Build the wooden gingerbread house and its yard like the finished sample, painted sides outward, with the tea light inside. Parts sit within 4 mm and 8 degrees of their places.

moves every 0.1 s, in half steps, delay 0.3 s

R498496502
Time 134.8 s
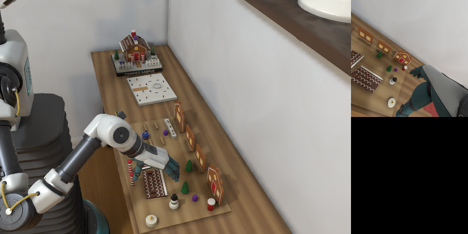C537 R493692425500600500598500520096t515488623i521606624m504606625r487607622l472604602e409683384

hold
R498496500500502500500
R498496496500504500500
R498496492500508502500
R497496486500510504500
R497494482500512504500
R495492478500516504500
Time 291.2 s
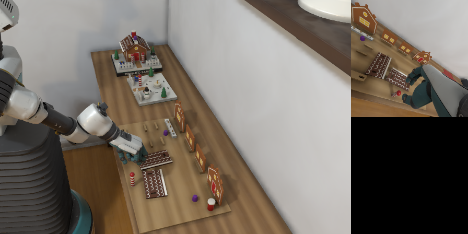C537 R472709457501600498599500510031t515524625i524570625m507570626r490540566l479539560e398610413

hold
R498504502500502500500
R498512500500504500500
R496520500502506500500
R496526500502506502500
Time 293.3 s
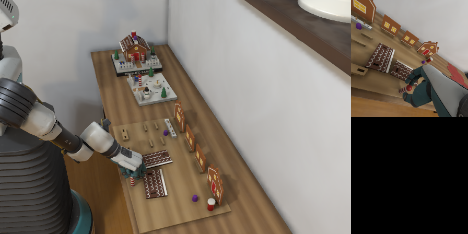C537 R471727456499600500600501505021t515529625i524565625m507565626r490540566l479539560e408620413

Rt500505499i500497500m500497500r500500498l500500499
Rt500509498i499495499m499496499r500500497l500500497
Rt500502500i500496500m500496500r500500501l500500501
Rt499495502i500497501m500501501
Rt500499500i500501500m501500500l500500502
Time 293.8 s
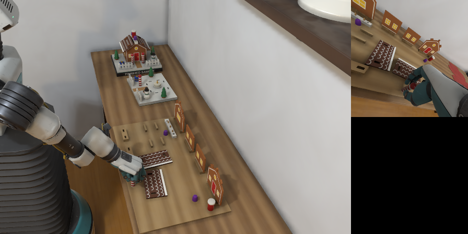C537 R471731456500600500600500504011t515535623i524562625m506561625r490540564l479539559e411623414

Rt500506498i500499499m500498499r500500498l501500498
Rt501513496i499495498m499493498r500500497
Rm499493498r500500497l501500497
Rt500507498i499496499m500494498r500500497l501500497
Rr500500497
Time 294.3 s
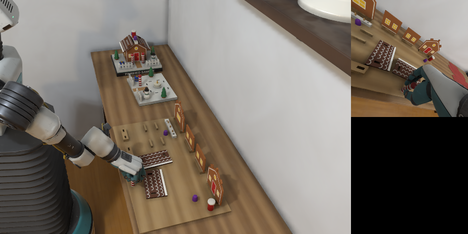C537 R471731456500600500600500504008t515537623i523559625m507560625r490540564l479539558e411623414

Rr500500497l500500498
Rr500500497l500500498
R498494502
R498486502r500501498l500501498
R498474500
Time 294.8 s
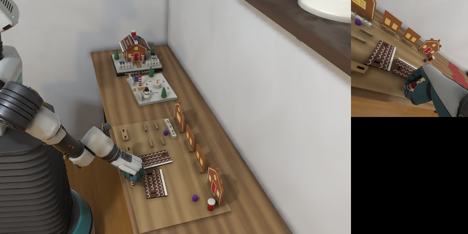C537 R471731456500600500600500504006t516537623i523558625m506559625r491540560l479539554e411623414

R498460500
R498448502498498498500i500497499r499501499l500501499
R500436502
R500430502498498498500
R500428502498498498500r500501499l500501499
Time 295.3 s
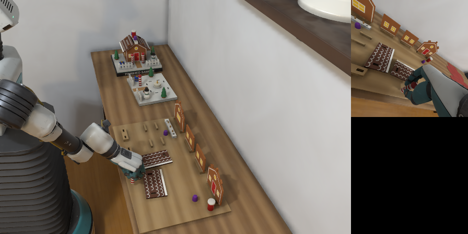C537 R471726456500600500600500504006t516537623i523558625m506559625r491541557l479540552e408621413

R500430500498498496500
R500438500
R500450500498500498500
R498464502
R498478504
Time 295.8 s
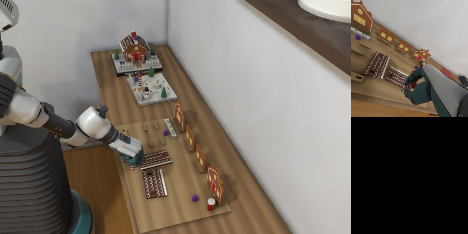C537 R472709456503600499600497506006t516537623i524558625m507559625r490542556l478542551e399612412

hold
hold
R500496500
hold
hold
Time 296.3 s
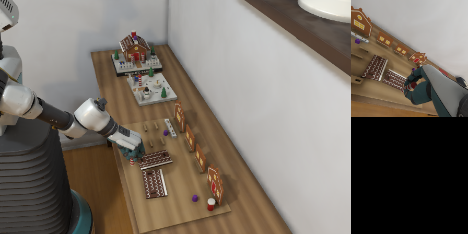C537 R472704456503600498600497506006t516537623i524558625m507559625r490542556l478542551e395608413

hold
B501500505
B502499513
B503499523
B505499532
B506499540
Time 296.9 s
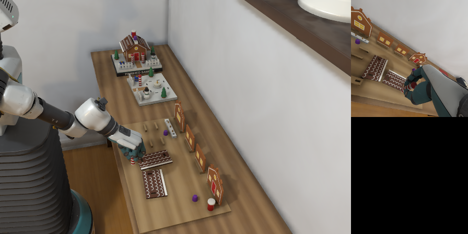C537 R472703457503600498600497507006t516537623i524558625m507559625r490542556l478542551e395608413

B507498549
Rt499506498r500501500 B508497557
B510497564
B511497570
B511498574
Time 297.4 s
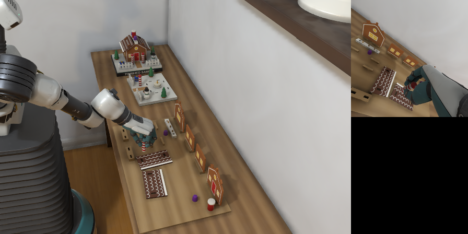C537 R481704476504600498598497521006t516537623i524558625m507559625r490542556l478542551e409608421

B511498578
R496496502500500498500 B512497581
R496496502 B513497584
B513497584
B512497583
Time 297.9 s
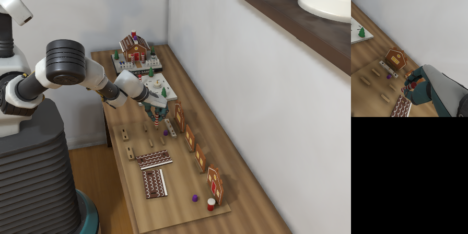C537 R490704515504600499589497546006t515537623i524558625m507559625r490543556l478542551e435608442

B512497582
B512497579
B511497576
B510497571
B510498566
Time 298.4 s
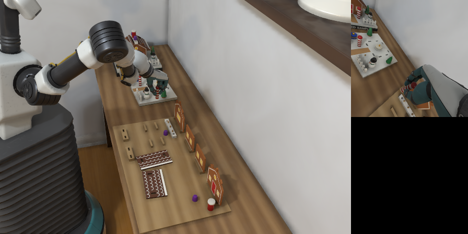C537 R487704561504600501571496570006t515537623i524558625m507559625r490543556l478542551e457608474

B509498558
B507498550
B506498543
B505499535
B504499526
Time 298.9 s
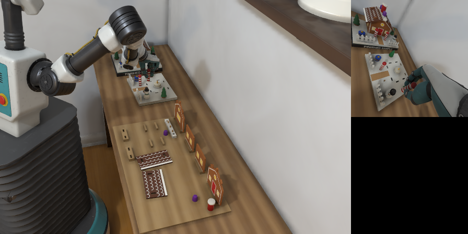C537 R475704596504600502552496585006t515537623i524558625m507559625r490543556l478542551e467608505

B502499515
B501499507
hold
hold
hold
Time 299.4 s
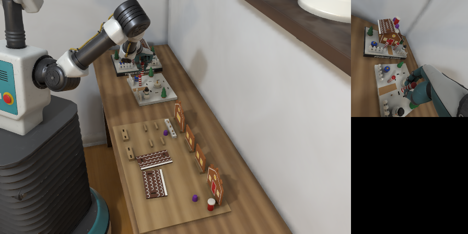C537 R468704609504600502543496590006t515537623i524558625m507559625r490543556l478542551e469608520

hold
R498504500
R498514498
R498528498502500498500
R500542498502498496500
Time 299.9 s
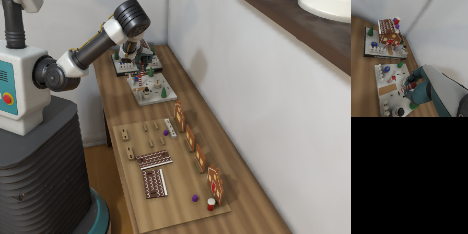C537 R468704609504600502543496590006t515537623i524558625m507559625r490543556l478542551e469608520

R500554498502498496500
R500560498502498496500
R498558498
R498550496
R498538496500498498500
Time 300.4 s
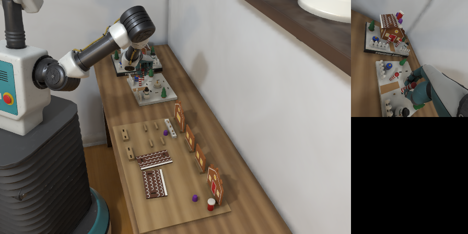C537 R468714609506600504542494591006t515537623i524558625m507559625r490543556l478542551e473614523

R498526498
R498514500
R498506500
R498500500
hold
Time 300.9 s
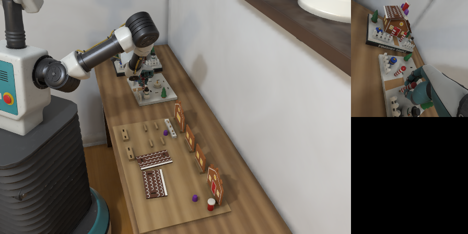C537 R469725608507600504541493591006t515537623i524558625m507559625r490543556l478542551e476621529

hold
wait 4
R498498500498502500500
R500500500
hold
R498500498
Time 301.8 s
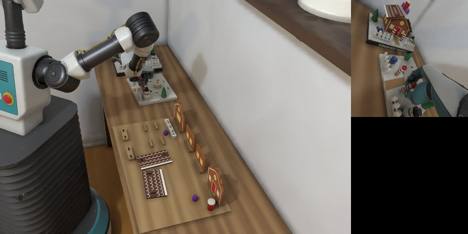C537 R469726608507600504541493591006t515537623i524558625m507559625r490543556l478542551e476622530

R498500498
R498502498
R498502500
R498504500
R498504500
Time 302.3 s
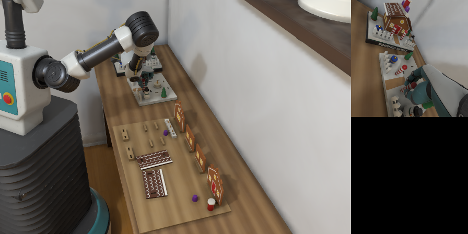C537 R469727608507600503542494591006t515537623i524558625m507559625r490543556l478542551e476622531

R498506498
R498506498
R498506498
hold
R498496500
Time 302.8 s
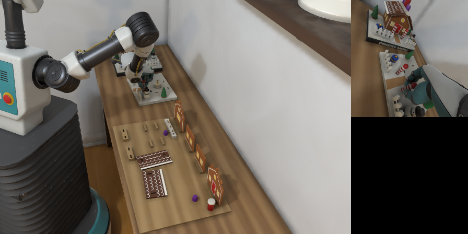C537 R469729608507600503542494591006t515537623i524558625m507559625r490543556l478542551e476623532

Rt499507498i499496499m499493497
hold
hold
Rt500508498i499497499
hold
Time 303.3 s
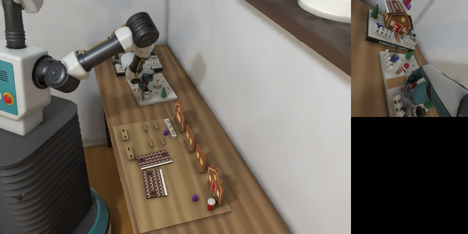C537 R469729608507600503542494591006t515537624i523557625m506558625r490543556l478542551e476623533

Rm500495497
Rt500504499i500499500m500498499
Rt500499500i501500500m500501500
Rt500497500i500502500m500502500
Rt500496500i500504500m500504500
R496498500t500497500
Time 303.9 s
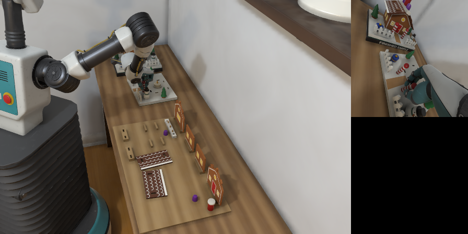C537 R469729608507600503542494591006t515536624i523558625m506558625r490543556l478542551e476623533

Rt500497500m500503500r500499501l500499501
Ri500502500m500502500r500500503
Rr500499504l500499504
R498492498t500495500i500505500m500505500r500498507l501497505
R498484498l501498505
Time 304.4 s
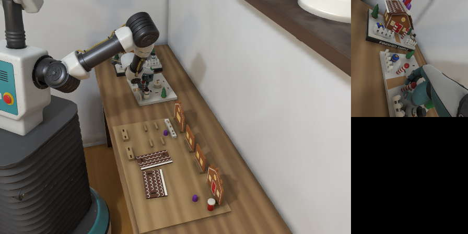C537 R469729609507600503542494591015t515532624i523562625m506562625r490543556l478542551e476623533

R498468498i500504500r500499505l501499504
R498452500r500500502
R504438498r500500502l500500502
R512434495498504500500t500501500
R533442488498508502500t500503500m500499500
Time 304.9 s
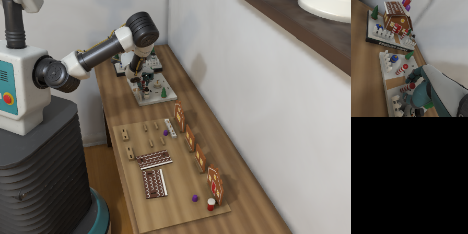C537 R469727608507600503542494591026t515527624i523567625m506568625r490540564l479539558e476622531

R551456483498512502500t501507499i500498500m500497499r500500498l500500499
R571474476500518502500t500502500i500500501m500499500r500500499l501500500
R588488471500522502500t500506499i500497500m500497500r500500498l500501499
R592496471500522502500t500496501i500499500m500500501r500500501l500500501
R582496473498520502500t500496501
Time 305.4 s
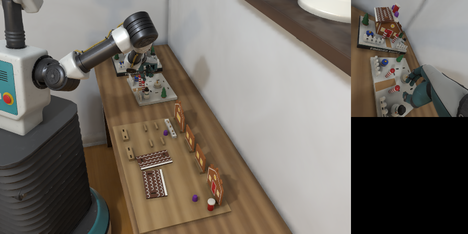C537 R475714606506600502546495589023t515529624i523567625m506567625r490540566l478539559e476618519

R561496479498516502500
R543496484500510500500
R523496491500506500500
R508496494
hold
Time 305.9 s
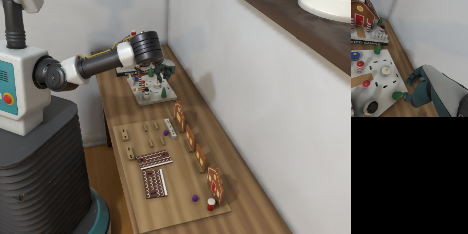C537 R495713600504600500560497580023t515528624i524566625m506566625r490540566l478539560e481628506

hold
B499501498
B495505489
B487512474
B478520457
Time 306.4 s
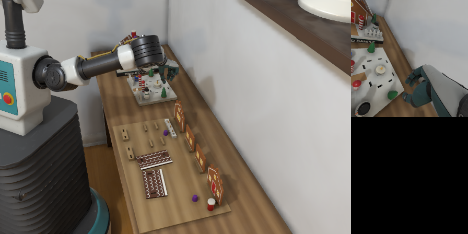C537 R499713599503600500562498578023t515528625i524566625m506566625r490540566l478539560e482630505

B471527443
B467531435
B466531433
B469529437
B473526445
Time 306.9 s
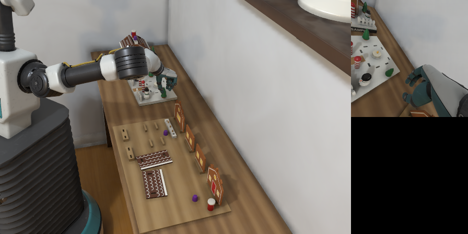C537 R496712573503600500573498569023t515528625i524566625m506566625r490540566l478539560e470630485

B480520458
B488511476
hold
hold
hold
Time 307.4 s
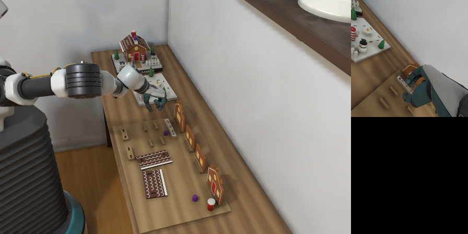C537 R486712537504600499585497553023t515528625i524566625m506566625r490540566l478539560e442630456

hold
hold
hold
hold
hold
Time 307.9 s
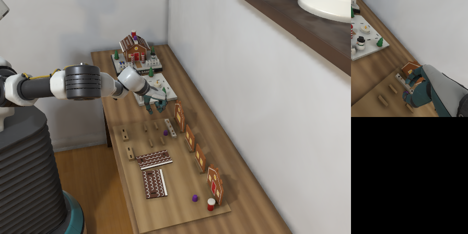C537 R487713537503600499585498553023t515528625i524566625m506566625r490540566l478539560e440630454

R508494492500502500500
R519488483500504500500
R540482470500508500500
R556478459500512502500
R575478446502516502500
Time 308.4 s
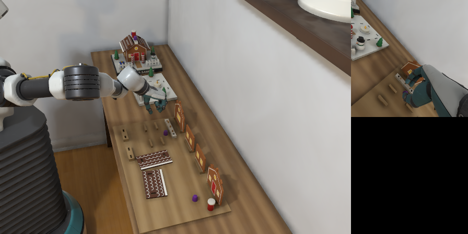C537 R488712536503600499585498552023t515528625i524566625m506566625r490540566l478539560e439630453

R586480439502518502500
R592486433500518502500
R590494435500518502500
R581504440500516502500
R569510450500514500500
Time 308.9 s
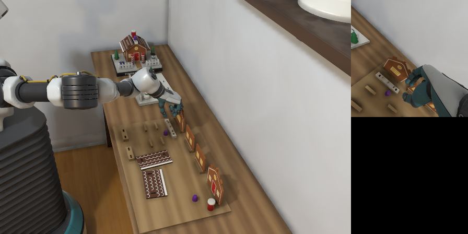C537 R505709524501600500591499541023t515528625i524566625m506566625r490540566l478539560e439634448

R550512463500510500500
R531512476500508500500
R513510487
R502506494
R496502500
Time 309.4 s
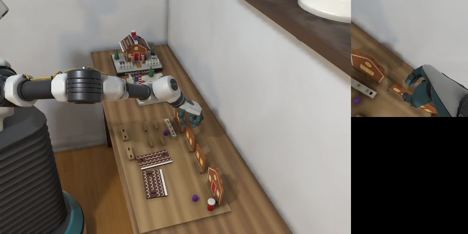C537 R523711511499600500595501531023t515528625i524566625m506566625r490540566l478539560e441633453

hold
hold
hold
R496500498
R496506498
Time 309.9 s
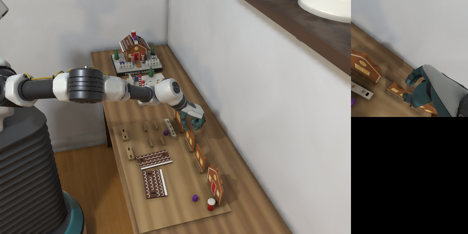C537 R524713510499600500596501529023t515528625i524566625m506566625r490540566l478539560e441633455

R494516498500500498500
R494524500t500505500i500496500m500495500
R494528500
R496526500t500502500i500498500m500499500
R496518500t500505499i500498500m500498499r500500499l500500499
R496510500t500501500i500501500m501500500r499500500l501500500
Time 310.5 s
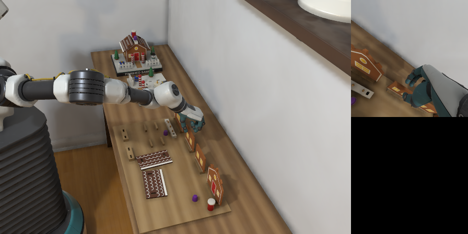C537 R524716510500600500596500529021t515529625i524565625m506565625r490540566l478539560e442635455

Rt500505498i500498499m500497499l501500499
Rt500508498i499496499m500495499r500500497l500501498
R498496498t500499500i500499500m500500501r500500501l500500501
Rt500500502i500498501m500497501r500500501l500500501
Ri501498501m500496501
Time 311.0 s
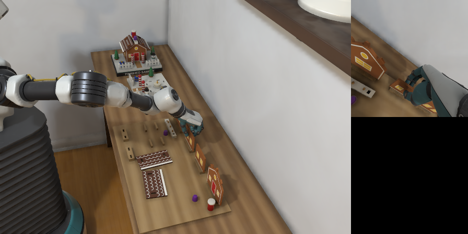C537 R524721510500600500596500529012t515534624i524562625m506561625r490540566l479539559e443637456

R496496500t500503500i500496500m500494499
Rt500506500i500494500m500494500
Rt500502500i500495500m500499500
Ri500494500m500500499
Rt500508498i499498499m500496498
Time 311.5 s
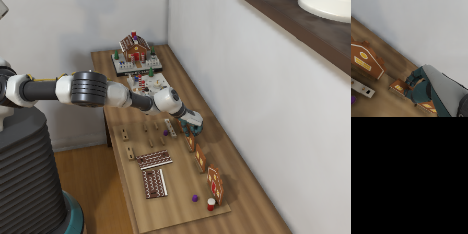C537 R524721510500600500596500529005t515537625i524558626m506556626r490540566l478539560e443637456

Rt501514495i499496497m500493497r500500498l500500498
Rt502519493i498494496m499492496r500500497l501500497
Rm499491496r500500497
Rt501516494r500500497l501501497
Rr500500497
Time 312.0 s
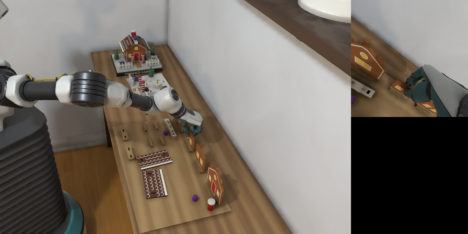C537 R524721510500600500596500529002t515538625i524555626m507555626r490540565l478539559e443637456

Rr500500497l500501498
Rt502516494r500501497l500500498
hold
R496494500r500501497l500501498
R496488500
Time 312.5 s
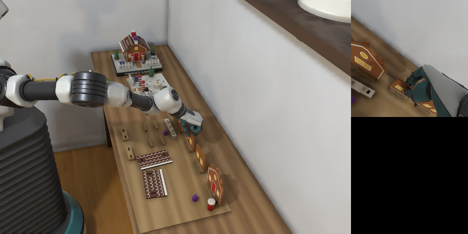C537 R524721510500600500596500530001t515539625i523555625m507555626r490540560l479540555e443637456

R496480500
R492466502500496500500r500501499l500501499
R486450507500492500500
R473440515500486500500
R463434520500480500500r500501499
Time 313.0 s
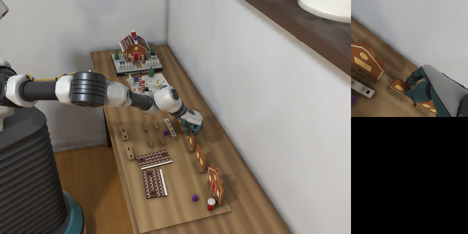C537 R524720510500600500596500529001t515539625i523555625m507555626r490541557l478541552e443636455

R448440529500470500500
R440446537500464500500
R434454540500460500500
R432456540500458500500
R432462540500458500500
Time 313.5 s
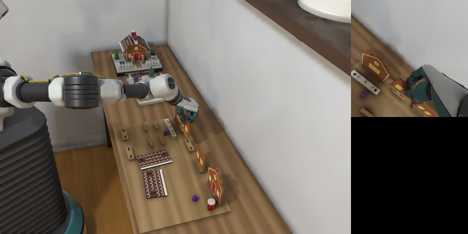C537 R518707514500600500590500543001t515539625i524555625m507554626r490543556l478542551e439634448

R432470540500458500500
R432480540500460500500
R432488540500460500500
R432492540500458500500
R432494540500458502500
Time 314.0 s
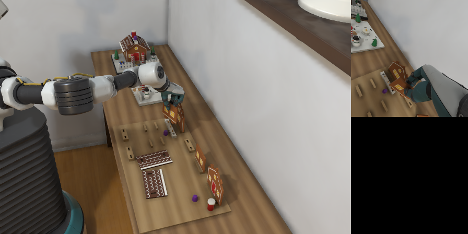C537 R502698524501600500570500572001t515539625i524555625m507554626r490543556l478542551e435633443

R438496537500464502500
R448498531500470500500
R461498522500478500500
R473498513500484500500
R484496505
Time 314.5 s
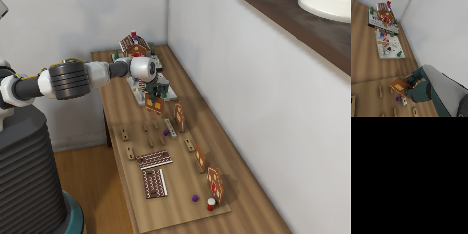C537 R486696534500600500541500591001t515539625i524555625m507554626r490543556l478542551e433623449

hold
hold
hold
hold
hold
